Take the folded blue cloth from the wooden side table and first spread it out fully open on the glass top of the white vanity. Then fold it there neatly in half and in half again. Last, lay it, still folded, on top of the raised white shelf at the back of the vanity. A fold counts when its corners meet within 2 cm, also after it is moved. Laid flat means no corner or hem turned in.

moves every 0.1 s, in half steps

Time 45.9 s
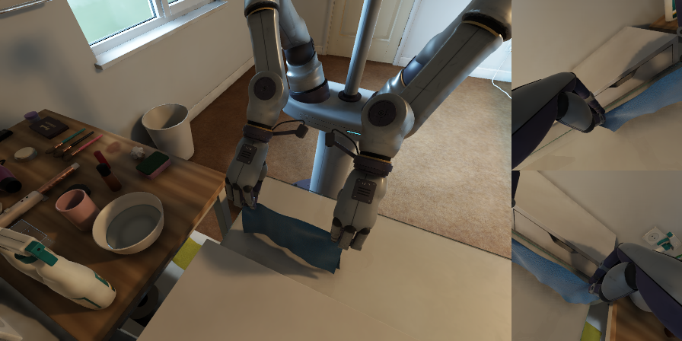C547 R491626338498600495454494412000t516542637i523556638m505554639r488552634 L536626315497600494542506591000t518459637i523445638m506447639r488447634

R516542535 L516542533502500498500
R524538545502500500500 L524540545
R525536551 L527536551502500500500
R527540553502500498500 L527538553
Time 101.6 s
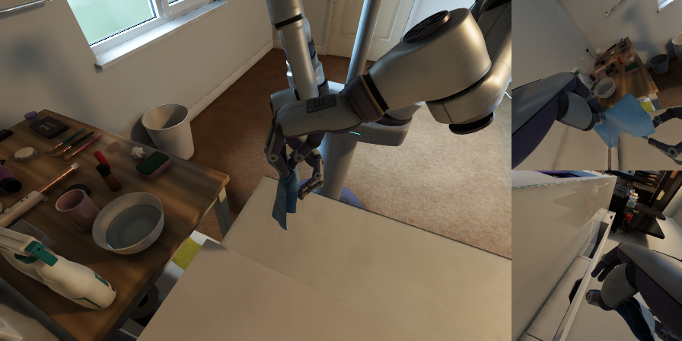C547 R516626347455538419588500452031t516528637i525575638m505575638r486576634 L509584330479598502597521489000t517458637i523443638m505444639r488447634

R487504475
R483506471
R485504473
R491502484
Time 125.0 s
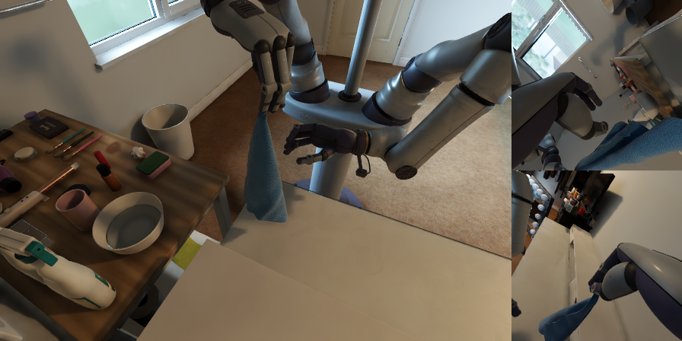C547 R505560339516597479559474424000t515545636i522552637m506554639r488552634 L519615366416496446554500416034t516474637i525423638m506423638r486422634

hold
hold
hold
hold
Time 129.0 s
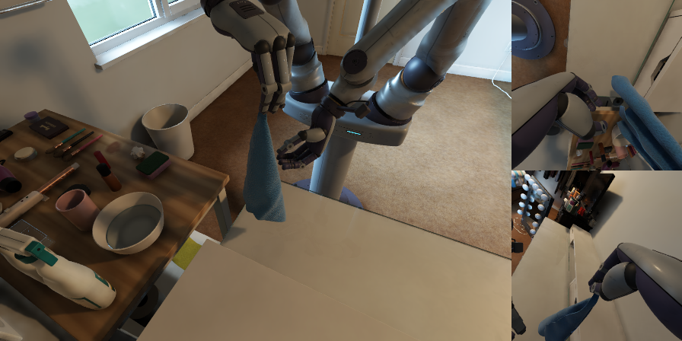C547 R505560339516597479559474424000t515545636i522552637m506554639r488552634 L512613361411522459477403499030t516472636i525425638m505425638r486424634

L488496493448504457500
L486498493448502457500
L488500495450500457500
L488500497452500458500
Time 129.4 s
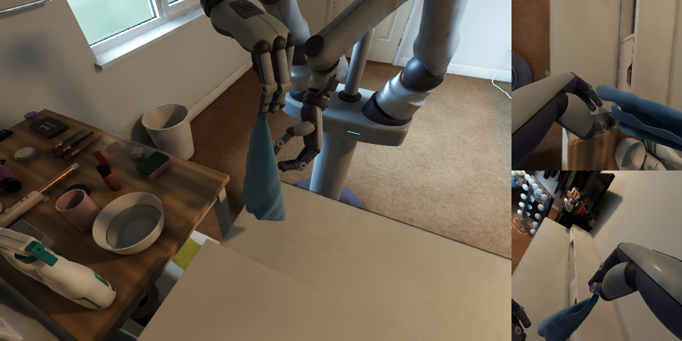C547 R505560339516597479559474424000t515545636i522552637m506554639r488552634 L510612359419532452448422535030t516472636i525425638m506425638r486424634

L488500497452498458500
L488500497454494460500
L488502499456492462500
L490504499460492464500
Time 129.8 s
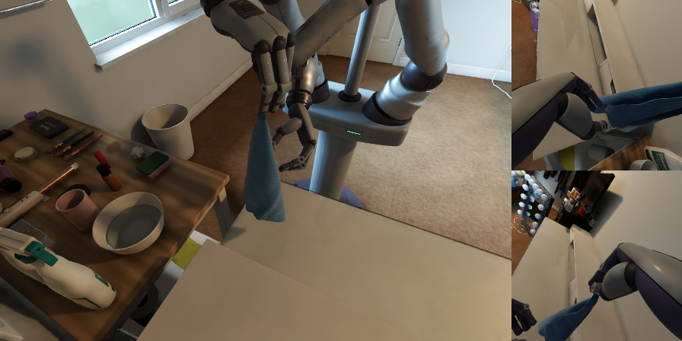C547 R505560339516597479559474424000t515545636i522552637m506554639r488552634 L508612358431538438428458555030t516472636i525425638m505425638r486424634

L492502500462490468500
L492502500463488470500
L492504500469488474500
L494504498473488481500
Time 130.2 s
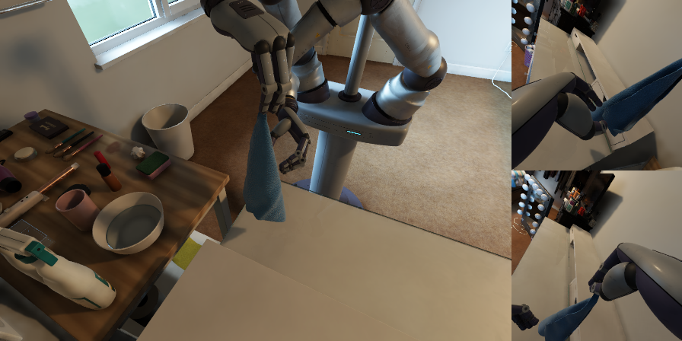C547 R505560339516597479559474424000t515545636i522552637m505554639r488552634 L507612358445534424417491556030t516472636i525425638m506425638r486424634

L496502500483492489500
hold
hold
hold
hold
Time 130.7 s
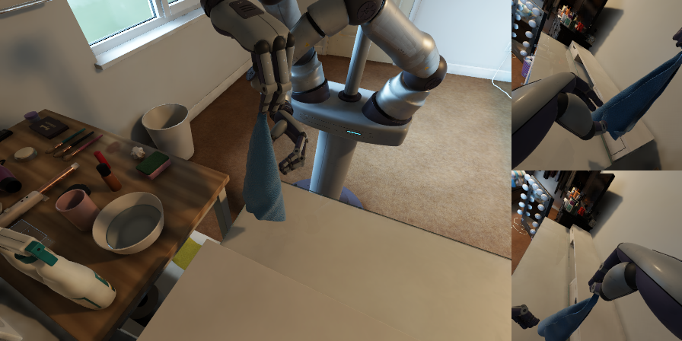C547 R505560339516597479559474424000t515545636i522552637m506554639r488552634 L506612357449531420415500553030t516472636i525425638m505425638r486424634

hold
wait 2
L480500493
L461502488
L453504486
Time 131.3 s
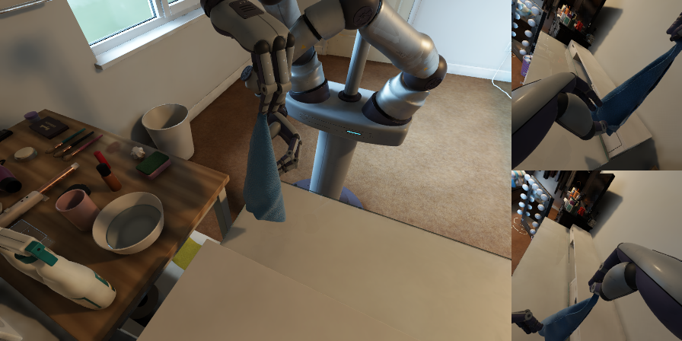C547 R505560339516597479559474424000t515545636i522552637m506554639r488552634 L501612356449531420415500553030t516472636i525425638m505425638r486424634

L453502486
L457502486
L461502488
L467502488
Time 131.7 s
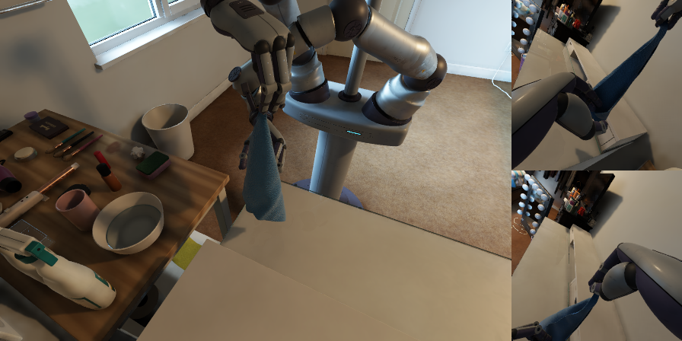C547 R505560339516597479559474424000t515545636i522552637m506554639r488552634 L491613353449531420415500553030t516472636i525425638m506425638r486424634

L469502488
L471502488
L475500489
L484500493
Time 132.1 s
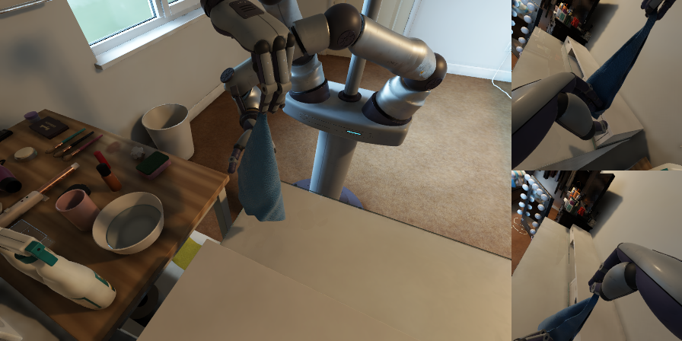C547 R505560339516597479559474424000t515545636i522552637m505554639r488552634 L485613350449531420415500553030t516472636i525425638m506425638r486424634

hold
hold
hold
hold
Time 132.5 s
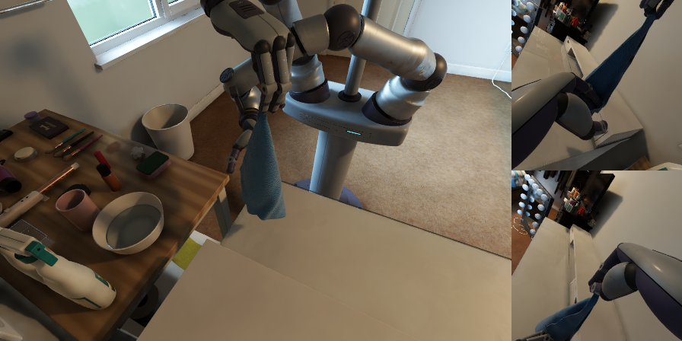C547 R505560339516597479559474424000t515545636i522552637m506554639r488552634 L485613350449531420415500553030t516472636i525425638m505425638r486424634

hold
hold
hold
hold
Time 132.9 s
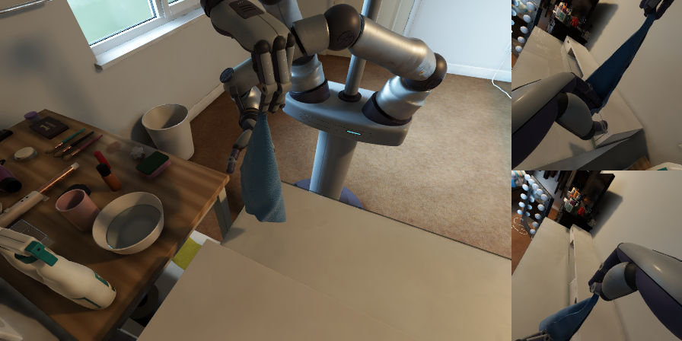C547 R505560339516597479559474424000t515545636i522552637m505554639r488552634 L485613350449531420415500553030t516472636i525425638m506425638r486424634

hold
hold
hold
hold
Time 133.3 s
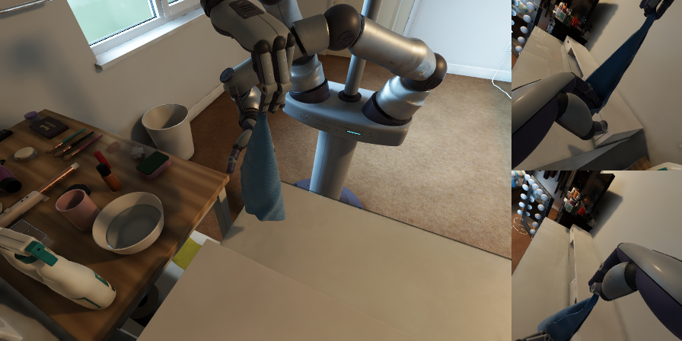C547 R505560339516597479559474424000t515545636i522552637m506554639r488552634 L485613350449531420415500553030t516472636i525425638m505425638r486424634

hold
hold
hold
L498498492t500496500i500503500m500504500r500504500
L497496486i500504500m500505500
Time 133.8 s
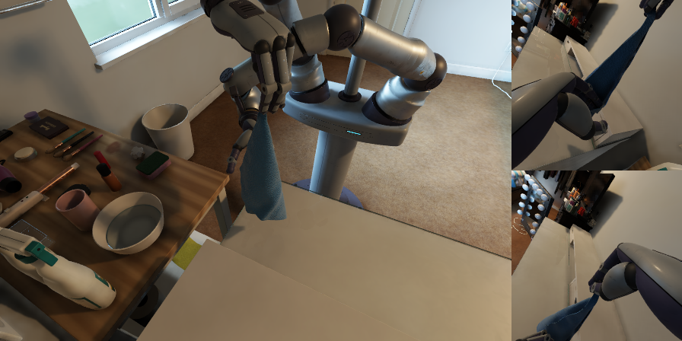C547 R505560339516597479559474424000t515545636i522552637m506554639r488552634 L485613350449531420415500553029t517471636i525426638m506426638r486425634

L497498486i500504500m500505500r500504500
L498498492t500497500i500504500m500505500r500504500
Lt500497500i500504500m500505500r500504500
Lt500497500i500504500m500505500r500504500
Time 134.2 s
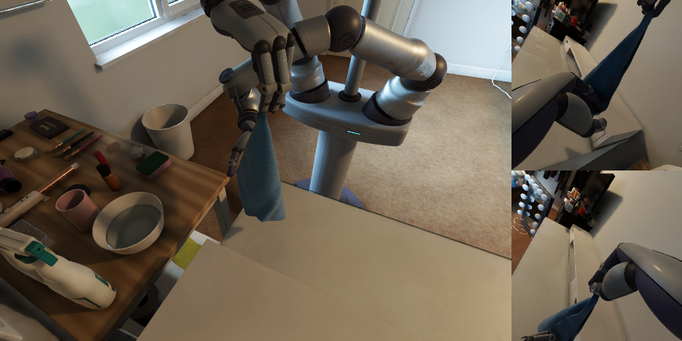C547 R505560339516597479559474424000t515545636i522552637m505554639r488552634 L485612347449531420415500553018t517467636i524431638m505433638r487431634

Lt500497500i500504500m500505500r500504500
Lt500497500i500504500m500505500r500504500
Lt500497500i500504500m500505500r500504500
Lt500496500i500504500m500505500r500504500
